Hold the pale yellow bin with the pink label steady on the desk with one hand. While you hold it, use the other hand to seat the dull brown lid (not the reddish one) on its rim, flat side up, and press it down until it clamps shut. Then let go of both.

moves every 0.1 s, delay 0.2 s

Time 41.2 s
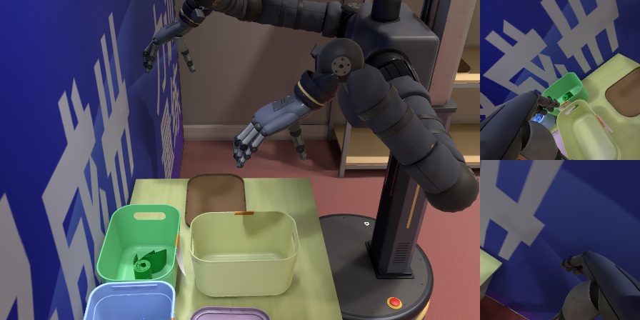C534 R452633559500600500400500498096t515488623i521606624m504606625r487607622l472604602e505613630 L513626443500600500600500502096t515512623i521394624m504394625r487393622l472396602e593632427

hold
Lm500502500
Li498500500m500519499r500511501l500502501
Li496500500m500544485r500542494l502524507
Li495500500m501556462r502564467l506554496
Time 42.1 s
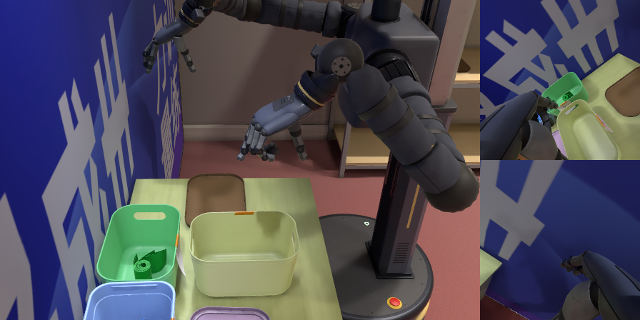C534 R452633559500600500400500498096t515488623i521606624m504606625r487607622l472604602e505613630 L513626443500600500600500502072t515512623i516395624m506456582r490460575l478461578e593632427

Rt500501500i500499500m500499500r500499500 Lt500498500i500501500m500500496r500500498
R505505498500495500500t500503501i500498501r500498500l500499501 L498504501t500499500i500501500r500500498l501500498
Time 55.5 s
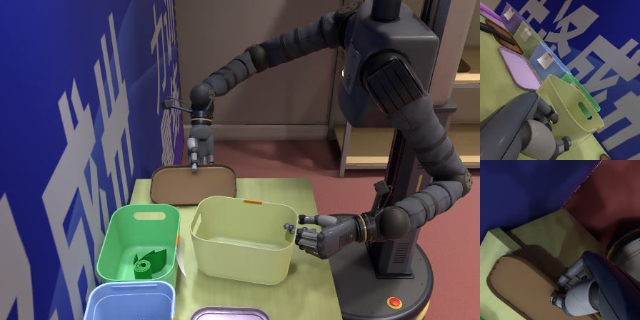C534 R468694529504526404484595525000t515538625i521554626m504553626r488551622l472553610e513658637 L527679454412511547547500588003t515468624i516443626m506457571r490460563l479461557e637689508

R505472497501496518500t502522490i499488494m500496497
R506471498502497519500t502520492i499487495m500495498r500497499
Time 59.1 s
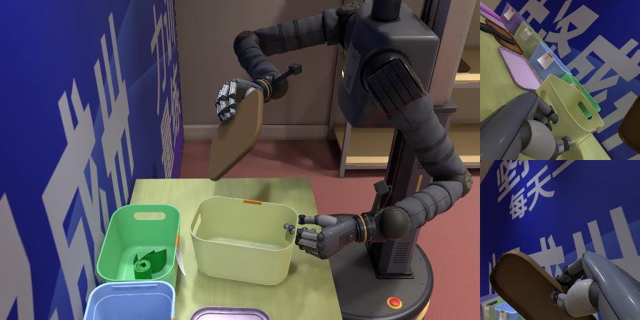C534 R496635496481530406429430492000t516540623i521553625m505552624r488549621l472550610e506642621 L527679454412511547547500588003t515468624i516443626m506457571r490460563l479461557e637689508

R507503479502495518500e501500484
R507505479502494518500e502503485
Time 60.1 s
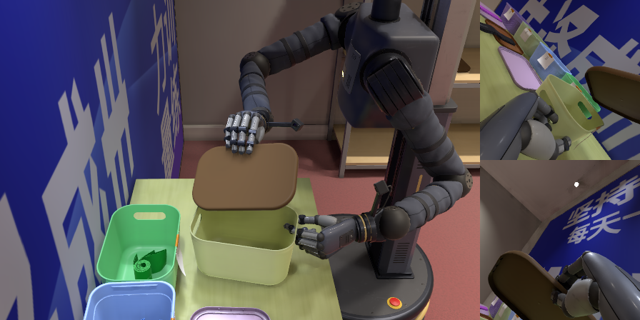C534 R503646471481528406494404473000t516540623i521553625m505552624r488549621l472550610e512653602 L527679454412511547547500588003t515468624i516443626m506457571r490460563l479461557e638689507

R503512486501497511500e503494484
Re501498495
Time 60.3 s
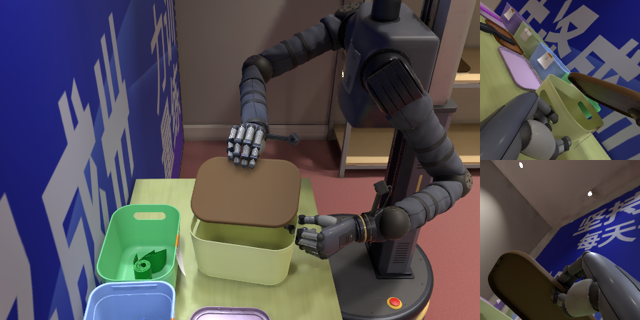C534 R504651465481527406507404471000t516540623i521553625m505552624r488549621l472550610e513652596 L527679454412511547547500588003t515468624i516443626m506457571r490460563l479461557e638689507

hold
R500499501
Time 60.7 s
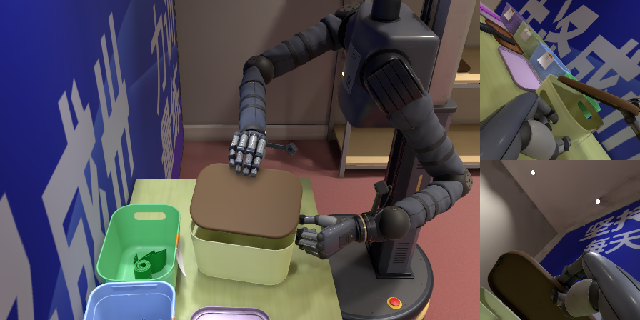C534 R504652464481527406511405471000t516540623i521553625m505552624r488549621l472550610e513652595 L527679454412511547547500588003t515468624i516443626m506457571r490460563l479461557e637689508

R501509500498500501500e504508497
R502510500497500501500e506512498
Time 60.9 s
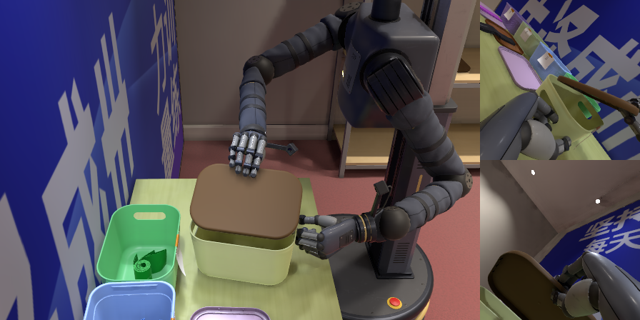C534 R504653464481526405511405471000t516540623i521553625m505552624r488549621l472550610e514652595 L527679454412511547547500588003t515468624i516443626m506457571r490460563l479461557e637689508

R502508500497500501500t500514495i499489496m500498499r500498499e506511498
R500505500t500505499i500496499m500499500r500499500e503506497
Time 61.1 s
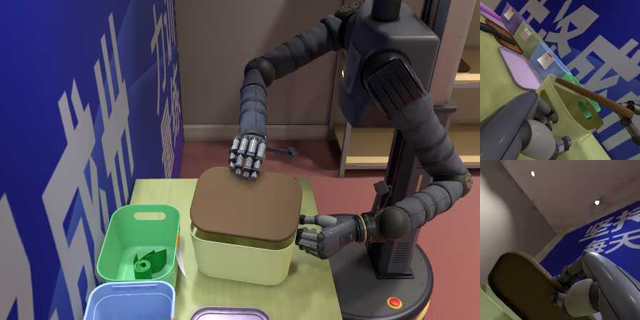C534 R505655464481524405511404473000t516540623i521553625m505552624r488549621l472550610e515655594 L527679454412511547547500588003t515468624i516443626m506457571r490460563l479461557e637689508

R500502500499500500500t500499500i500501500m500501500r500501500l500501500e502503499
R500503501502501496500t500498500i500502500m500502500r500502500l500503500
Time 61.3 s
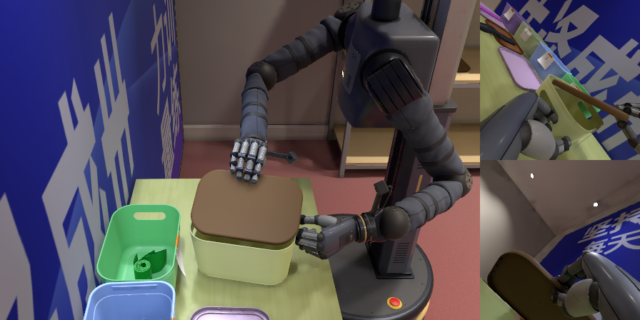C534 R505656464481523405512404475000t516539624i522554626m505552625r487550621l472550610e516656594 L527679454412511547547500588003t515468624i516443626m506457571r490460563l479461557e637689508

R500506502505503492500t500501499i500499499m500500499r500500499l500501500
R501511504506503490500t500500499i500500499m500501500r500501500l500501500
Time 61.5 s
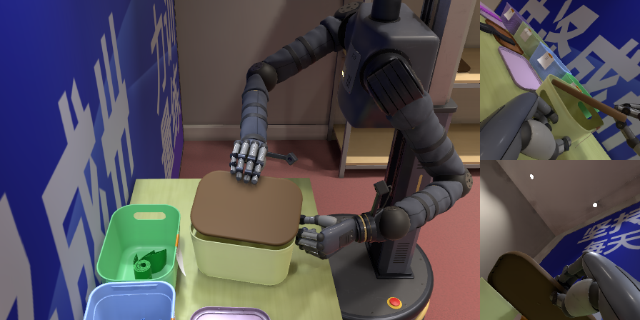C534 R505657464481524405509404474001t516538624i521555626m505553625r487550621l472551610e516657594 L527679454412511547547500588003t515468624i516443626m506457571r490460563l479461557e637689508

R501514505507502490500t500497500i500504500m500504500r500503500l500503500
R500516505508502492500t499490500i500511500m500511500r500516501l501512500
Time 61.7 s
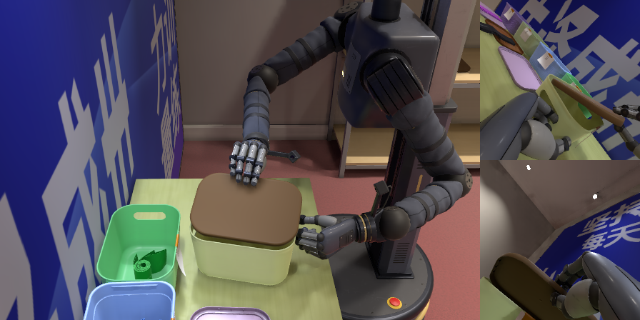C534 R505659465481530407501405469001t516538624i522554625m505553624r487551621l472552610e517661596 L527679454412511547547500588003t515468624i516443626m506457571r490460563l479461557e637689508

R501516504508502494500t499493500i500507500m500508500r500511500l500510500e507516506
R501515503508501496500t499490500i500508500m500509501r501513500l500510500e505510505
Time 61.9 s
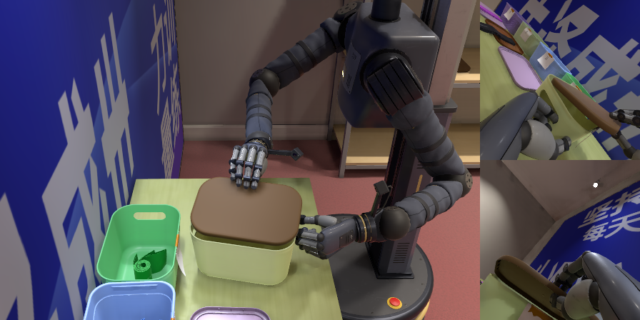C534 R505663466481537409495407463009t516534624i521559625m505557624r487556621l472555610e519665598 L527679454412511547547500588003t515468624i516443626m506457571r490460563l479461557e637689508

R500515503508500498500t500495500r500505500l500507500e501504504
R501509504507500498500t500495500i500505500m500506500r500505500l501508500e495494505
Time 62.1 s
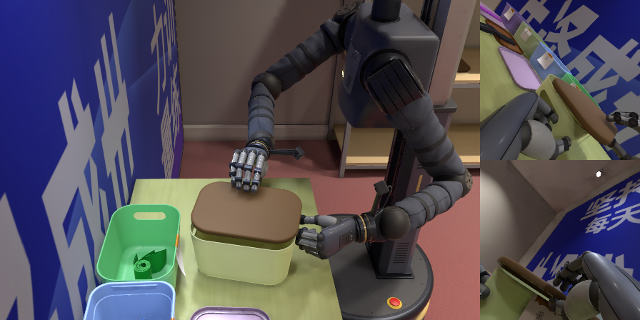C534 R505667467482543412491410458019t515529624i521563625m505563625r487564621l472563610e520668599 L527679454412511547547500588003t515468624i516443626m506457571r490460563l479461557e637689507

R501504505507500499500i500504500r500503500l500507500e489485505
R501500506506500499500t500496500i500505500m500505500r500504500l500507500e485479506
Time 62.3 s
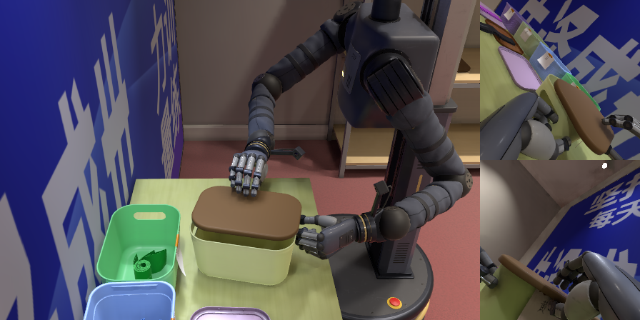C534 R506669468483548414490412453026t515525624i521566625m505566625r487568622l472567610e520667600 L527679454412511547547500588003t515468624i516443626m506457571r490460563l479461557e637689508

R501498508505500499500t500496500i500505500m500505500r500504500l500505500
R501497508504500499500t500495500i499505500m500505500r500505500l500505499
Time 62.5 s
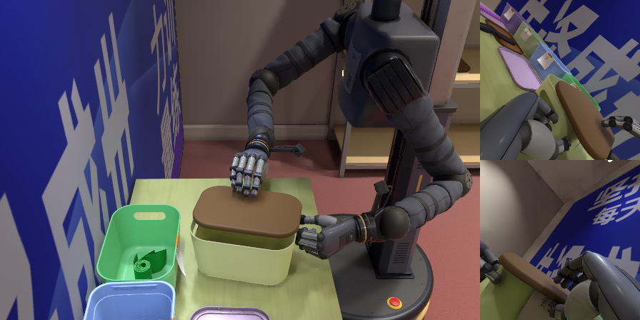C534 R506670469483552416490415449030t515524624i522569625m504569625r488570621l472572610e517663601 L527679454412511547547500588003t515468624i516443626m506457571r490460563l479461557e637689508

R501496507504500499500t500495500i499504500m500504500r500504500l500504499
R500494503505500499500t500495500i500504500m500504500r500505500l500505500e490476501
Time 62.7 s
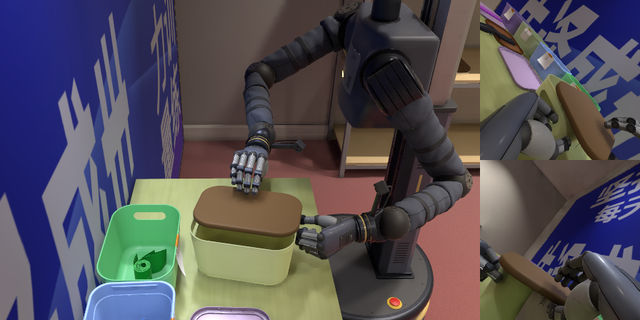C534 R506669471483555418489416447036t515521624i521572625m504572625r487572622l472575610e513657603 L527679454412511547547500588003t515468624i516443626m506457571r490460563l479461557e638689507

R499492500505500499500t500495500i500504500m500504500r500504500l500505500e491475497
R500491497505500499500t500496500i500504500m500505500r500505500l500504500e492473494
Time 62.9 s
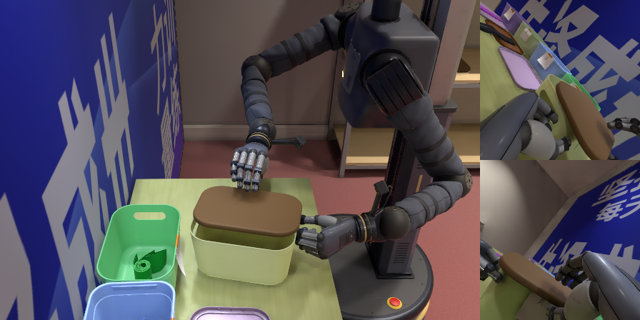C534 R506668472484558420488418444042t515518624i521575625m504575625r487575622l472577609e511652603 L527679454412511547547500588003t515468624i516443626m506457571r490460563l479461557e637689507

R499491496505500499500t500496500i500504500m500504500r500504500l500503500e494473492
R499492494504500500500t500497500i500504500m500504500r500504500l500503500e497479492
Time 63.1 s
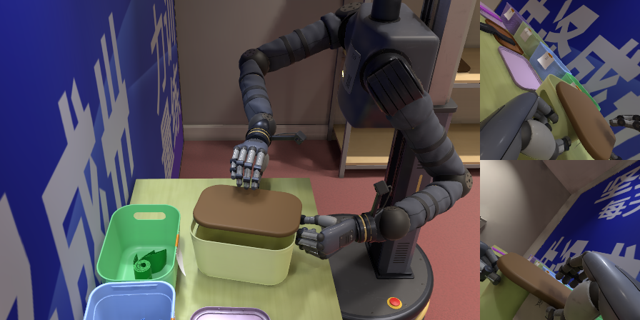C534 R506666471484561422487421441047t515515624i521577625m504577625r487578622l472580609e509647602 L527679454412511547547500588003t515468624i516443626m506457571r490460563l479461557e638690507

R499495493503500500500t500497500i500504500m500503500r500503500l500504500e500490490
R498497490e502498491
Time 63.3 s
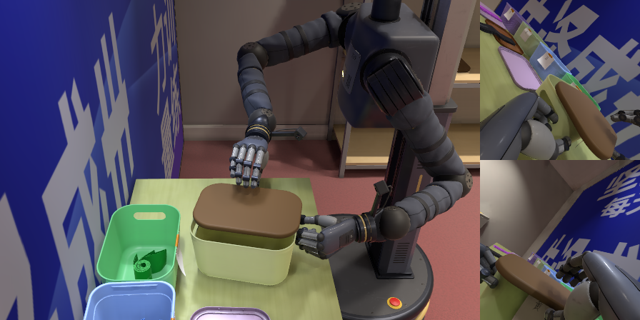C534 R506665470485563424487422438052t515513624i521580625m504580625r487580622l472582609e509642601 L527679454412511547547500588003t515468624i516443626m506457571r490460563l479461557e637689508

R497497486t500497500i500503500m500503500r500503500l500503500e505505488
R497498485e506507487
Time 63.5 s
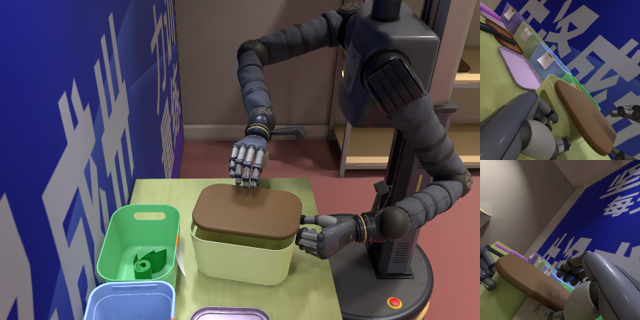C534 R505664467485564425487423437056t514511624i521582625m504582625r487582622l472585609e509641599 L527679454412511547547500588003t515468624i516443626m506457571r490460563l479461557e637689508

R498499487t501498500i500502500m500503500r500503500l500502500e506507488
R498500491e505506491
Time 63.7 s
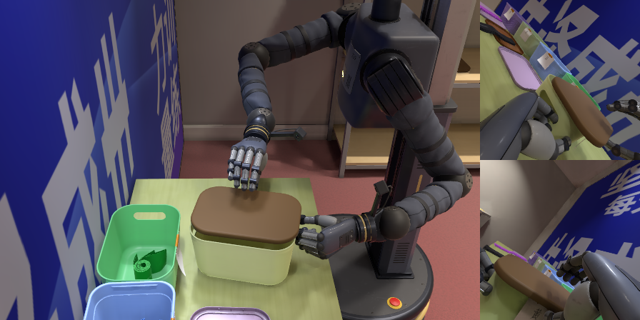C534 R505664465485564425487423437059t514509624i521583625m504583625r487584622l472586609e510643595 L527679454412511547547500588003t515468624i516443626m506457571r490460563l479461557e638689507

R499499494t500499500i500501500e503503494
R499499497e502502497
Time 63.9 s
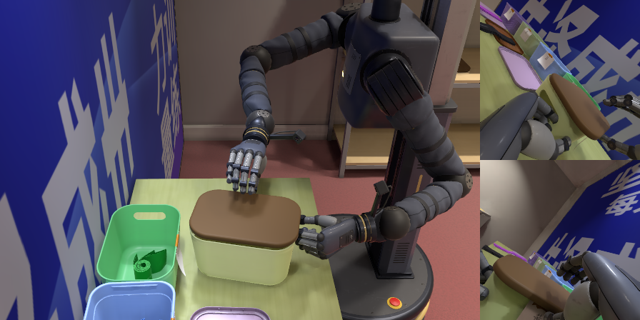C534 R504664462485564425487423437061t515508624i521584625m504584625r487585622l472587609e511644593 L527679454412511547547500588003t515468624i516443626m506457571r490460563l479461557e638689507

R500500499t500497500i500503500m500503500r500503500l501500500
R500501501502499500500i500503500
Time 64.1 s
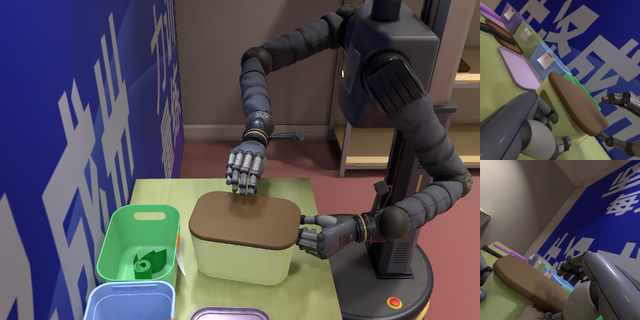C534 R504664462485564425487423437062t515508624i521584625m504585625r487585622l472587609e512644593 L527679454412511547547500588003t515468624i516443626m506457571r490460563l479461557e638689507

R501502503503498499500t500497500i500504500m500504500r500503500
R501502503503498499500t500496500i500504500m500504500r500504500l500502500
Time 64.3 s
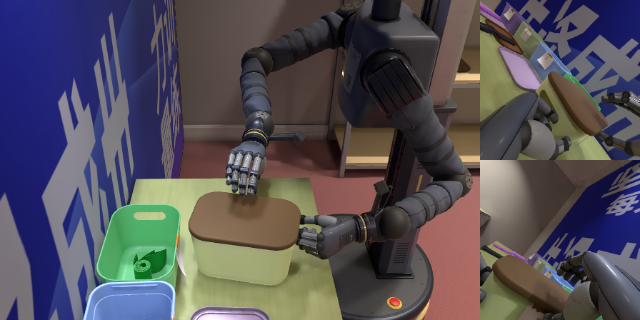C534 R504664462485566426488425436066t515506624i521587625m504587625r487588622l473587609e512643593 L527679454412511547547500588003t515468624i516443626m506457571r490460563l479461557e637689508

R500503503503498499500t500497500l500502500
R500504502503498500500t500496500i500504500m500504500r500505500l500507498
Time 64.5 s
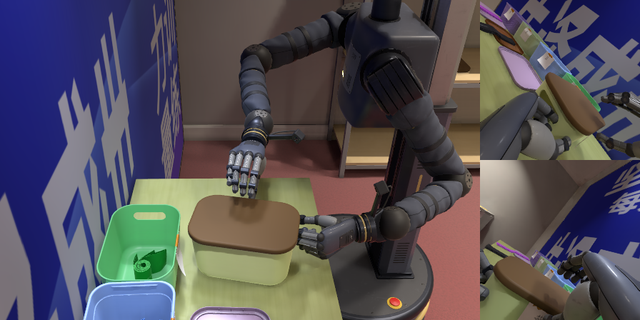C534 R505664462487567427488426434069t515504624i521589625m504589625r487589622l473588609e511641593 L527679454412511547547500588003t515468624i516443626m506457571r490460563l479461557e637689508

R500505501503498500500i500503500l500505498
R500504500t500495500i500505500m500505500r500505500l500506497
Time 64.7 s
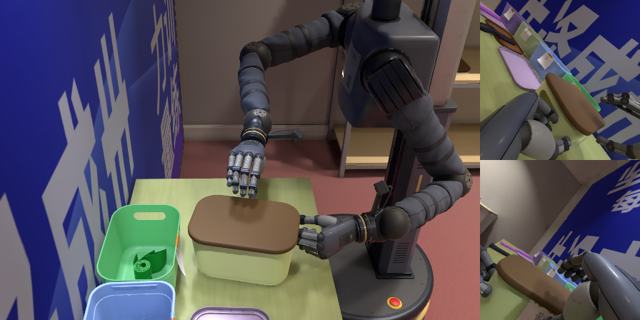C534 R505665463488569428489427432073t515502624i521590625m504591625r487591622l473591609e510639593 L527679454412511547547500588003t515468624i516443626m506457571r490460563l479461557e637689508

R500505499502499500500t500497500i500503500m500503500r500502500l500503499
R500506499503499500500t500495500i500505500m500505500r500505500l500505498
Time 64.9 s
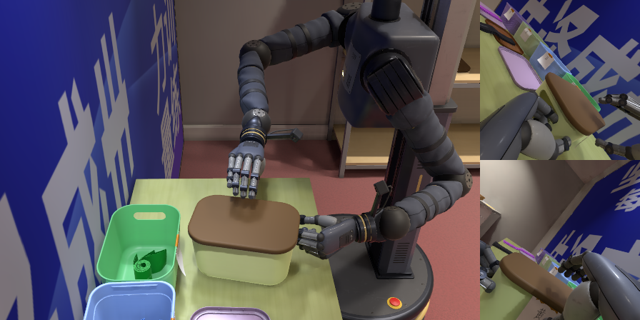C534 R504666463489570429489428431078t515500624i521593625m504593625r487594622l473594607e510639593 L527679454412511547547500588003t515468624i516443626m506457571r490460563l479461557e637689508

R499506499503498500500t500498500i500503500r500503500l500503499
R499507499502498499500t500495500i500506500m500506500r500506500l500504498
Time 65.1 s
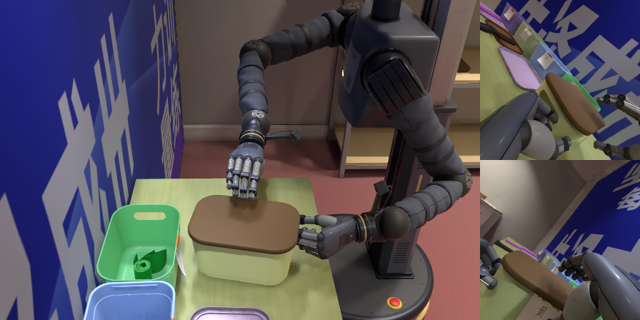C534 R505668463490571431490430430083t515498624i521595625m504595625r487596622l472597606e510637592 L527679454412511547547500588003t515468624i516443626m506457571r490460563l479461557e637689508

R499508498502499499500t500497500i500503500m500503500r500503500l500502499
R499509497502499500500t500494499i500505499m500506500r500506500l499504498
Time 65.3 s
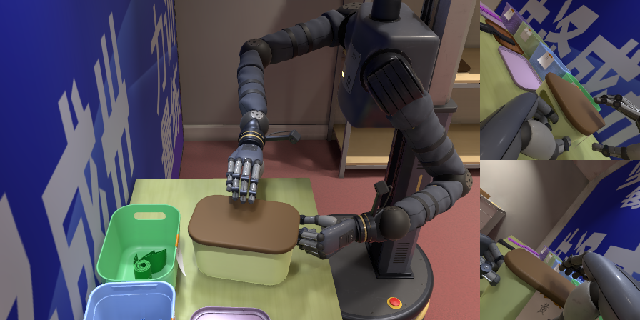C534 R504669462491572431491431428088t515496624i521599625m504598625r487599622l473599605e511637591 L527679454412511547547500588003t515468624i516443626m506457571r490460563l479461557e637689508

R498508497502499500500t500496500r500504500
R499505498m500503500
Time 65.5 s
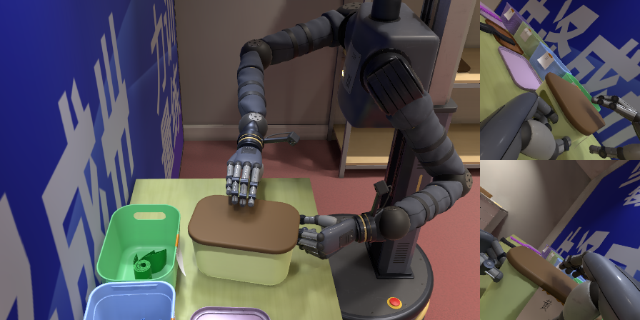C534 R504671462492573433491432427093t515493624i521601625m504601625r487602622l472601604e511638590 L527679454412511547547500588003t515468624i516443626m506457571r490460563l479461557e637689508

Ri500501500
hold
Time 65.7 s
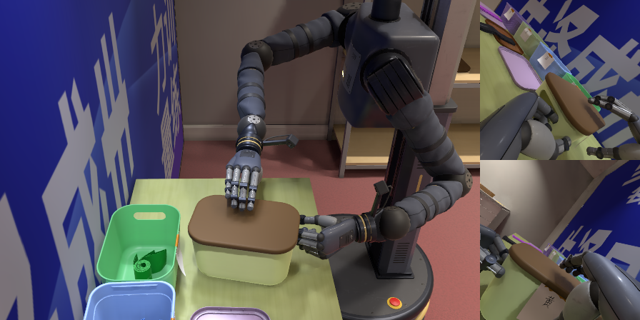C534 R504673461492574433491433426096t515490623i521603625m504604625r487604622l472603603e512638589 L527679454412511547547500588003t515468624i516443626m506457571r490460563l479461557e637689508

hold
R500506501 Lt502493498i501504498m500500499r500499499l500500499
R500511501 Lt502489497i501509497m500500497r500499497l500499498
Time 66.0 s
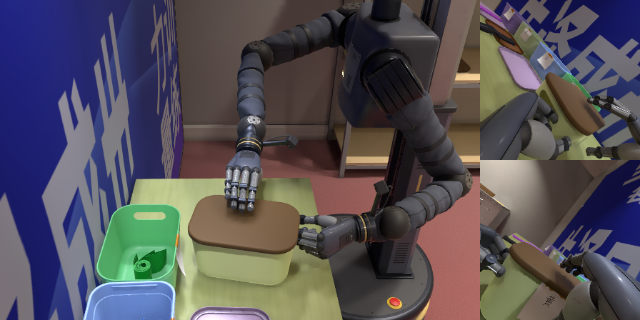C534 R504673461492574433491433426096t515490623i521604625m504604625r487604622l472603603e512638589 L527679454412511547547500588003t515468624i516443626m506457571r490460563l479461557e637689508

R500512500 Lt502488497
R500510500 Lt502488497m500500497r500500497l501499498
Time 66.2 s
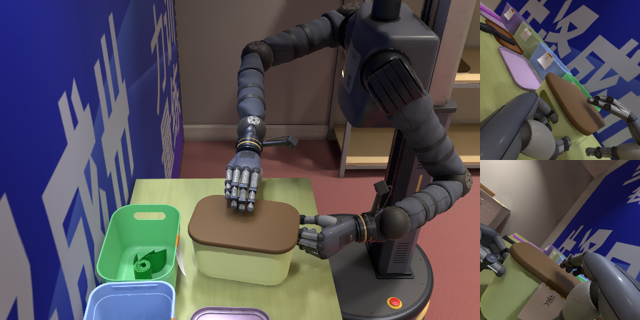C534 R504675461492574433491433426096t515490623i521604625m504604625r487604622l472603603e512640589 L527679454412511547547500588002t515467624i516444625m506457571r490459563l479461557e637689508

R500509500 Lm500500497r500500497l501499498
R500510500 Li501508497m500500497l500499498
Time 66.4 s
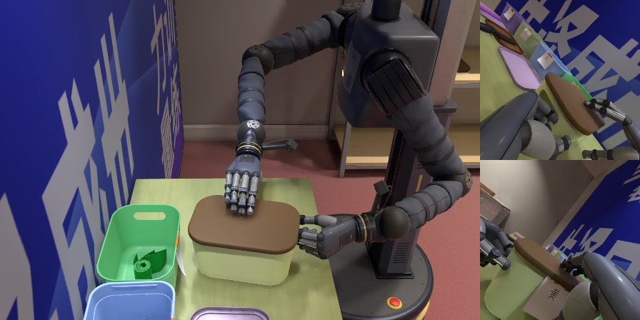C534 R504677461492574433491433427096t515490623i521605624m504605625r487604622l472603603e513643589 L527679454412511547547500588001t516466624i516445625m506456569r490459561l478460555e637689508

R500511500i500496501m500495501 Lm500500497r500499497l500500498
R500512499i500494502m500493502r501497500
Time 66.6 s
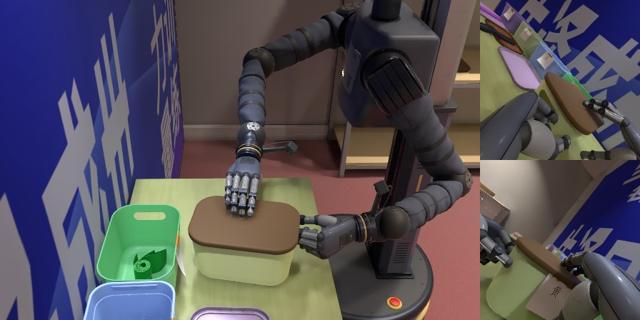C534 R504678461492573432491432427096t515490623i521608623m504608624r487606621l472603603e513645590 L527679454412511547547500588000t515466624i516445625m507456567r490459559l479459554e637689508

R500512499i500492503 Lm500499497l500499498
R499512499i500490503m500490503r501495501 Lt502489496i501507498r499499499
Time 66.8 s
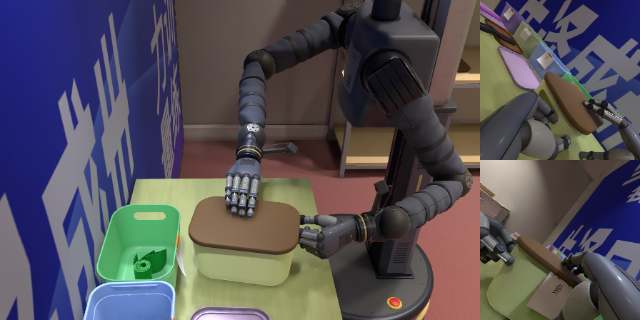C534 R504678462492573432492431428096t515490623i521609623m504610623r487608621l472603603e514647590 L527679454413511547548500588000t515466624i516446624m507456565r490459558l478459553e637689507

Ri500488504m500488503r500494502
Ri499487504m500486503r500493502
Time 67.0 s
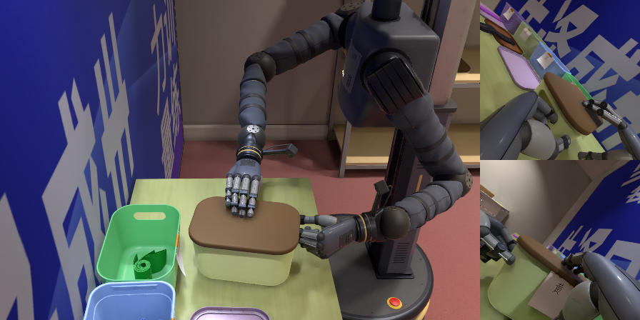C534 R504679462492572431492431428096t515490623i521610622m504611623r487608620l472603603e514648590 L527679454413511547548501588000t515466624i516446624m507456564r490458557l478459552e637689507

Ri499486504m500485503r500492502
R499511499i499485504m500484503
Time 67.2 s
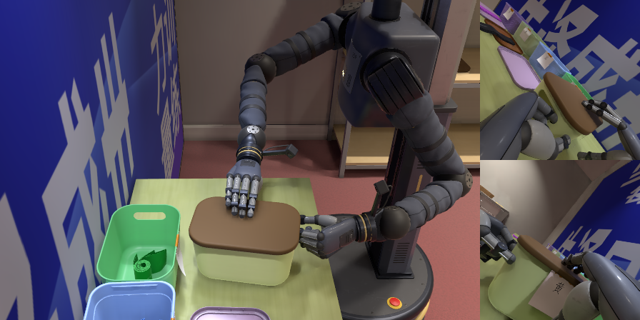C534 R504679462492572431492430429096t515490623i521610623m504611624r487608620l472603603e514648590 L527679454413511547548501588000t515465624i516445625m507455563r490458556l478458551e637689507

Ri500484505m500483503r501492502
Ri500484505m500482503r501492502
Ri500483505m500482503r501492502 L499500498
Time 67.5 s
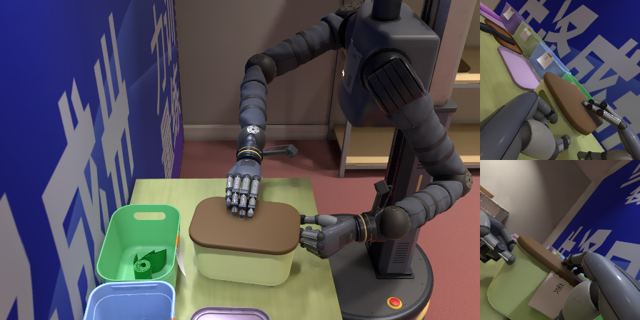C534 R504678461492572431492430429096t515490623i521608623m504609624r487607621l472603603e514648590 L527679454413511547548501588000t515466624i516445625m507455563r490458556l478458551e637689508

Ri500483504m500481502r501492502
R499513500505500499500i500483504 L499501497
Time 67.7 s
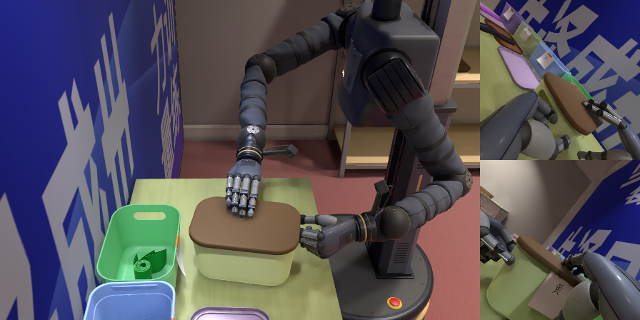C534 R504678461492571430492430429096t515490624i521607624m504608625r487605621l472603603e514648590 L527679454412511547548501588000t515466624i516445625m507455563r490458556l478458551e637689507

Ri500482504m501481502
Rm501481502 L499500498
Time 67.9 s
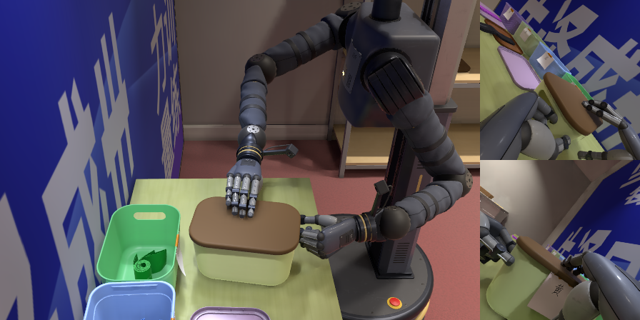C534 R504678461492571430492430429096t515490624i521606624m504607625r487605621l472603603e514648590 L527679454412510547548500588001t515466624i516446625m507455563r490458556l478458551e637689507

Rm501480502
R499513500i500483504 Lt501494498i500503499
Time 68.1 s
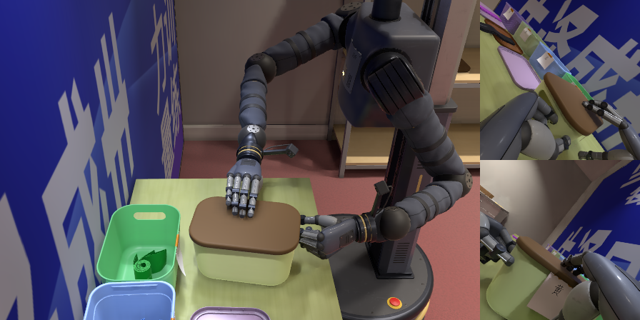C534 R504678461491572431492430429096t515490624i521606624m504607625r488604622l472603603e514648590 L527679454413510547548501588001t515467624i516446625m507455563r490458556l478458551e637689507

R499510500m500479502 Lt501500500i500501500
R499508500 Lt500501500i500498500
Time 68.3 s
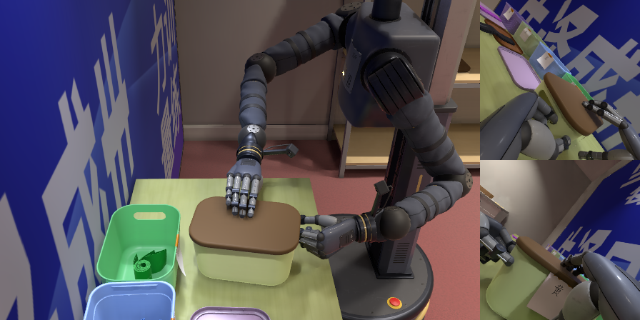C534 R504678461491572431492430429096t515490624i521606624m504606625r488604622l472603603e514648590 L527679454412510547548501588001t515467624i516446625m507455563r490458556l478458551e637689507

R500505500m500480501 Lt501502500i500497500
R500502501i500486503r500497501 Lt501500500i500499500
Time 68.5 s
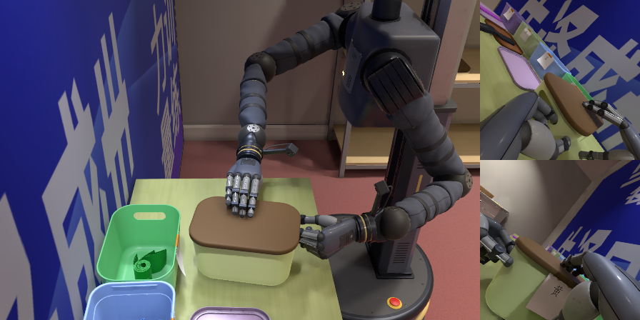C534 R504677461492572431492431428096t515490624i521604625m504604626r488602622l472603603e514646590 L527679454412510547547501588004t515469624i516446625m507455563r490458556l478458551e637689507

R500499501m500484501r500499501 Lt501501500i500498500e505497496
R501496502t500498500i500491502m501488501r500504500l500501499 L502500498t501507500i499490501m500500502r500500502l500501501
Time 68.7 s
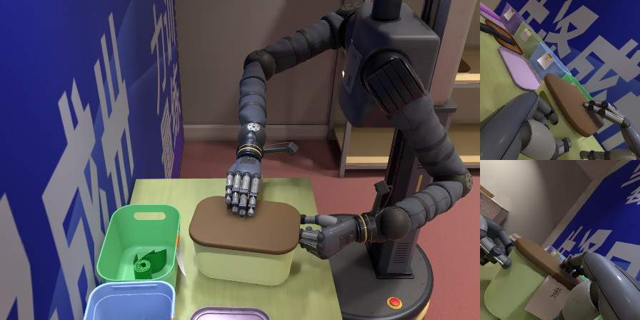C534 R504676461492573432492431428095t515490624i521600626m504600626r488599623l472603603e513644590 L527679453412510547547501588006t515470624i516444625m507455563r490458556l478458551e637689507

R501492504m501492501r500506499 L505499495t501513499i499484500m500503504r500501504l501502505
R501490506i500497500m501498500r500506498l500502499 L507498493t500508499i499490500m500501507r500501503
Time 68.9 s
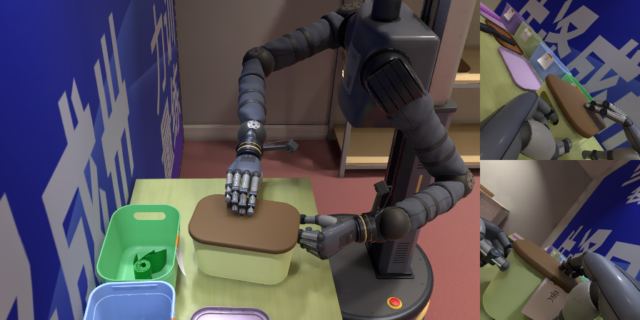C534 R504675461492573432491432427090t515489623i521595627m504594627r488600623l472603603e512641590 L528679453412511547547501588009t515472624i516442625m507455563r490458557l478458551e639689506

R501488507i500504499m500503500r500504499 L508498493t499508500i499489500m500500504r501503504l500501502
R501487509i500512497m500513499 L511499493t499503500m500499506r501502504l501502503
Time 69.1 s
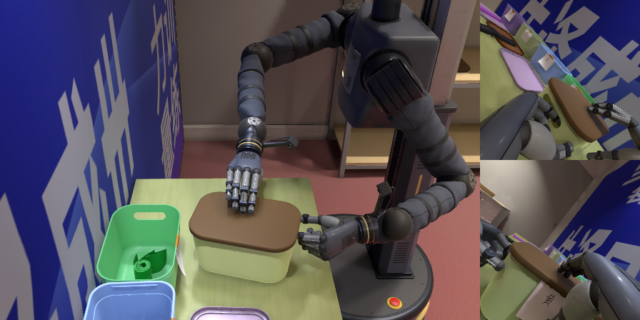C534 R504673463492574433491433426088t515488623i521591628m505590627r488604622l472601604e511638591 L529679451412511547547500588021t516480624i516431625m507457567r490459560l479460555e639688506

R501488511i500513498m499514499 L516499492t500503501i500492501m500500505
R502489512i500509498 L520499492t500504500i500493500r500500502
